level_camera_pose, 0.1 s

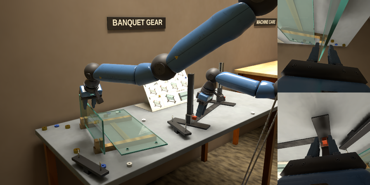R 322 456 1276, -22 96 17, -60 0 -80, 29. L -248 359 1151, -24 82 52, -91 0 -41, 30. Base. Camera 532, -1 25 97, 100 2 0
R580614569478596517440500420029 L438590538476582552409500459030 B500500500

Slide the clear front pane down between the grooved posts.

L438590538476582552409500459000
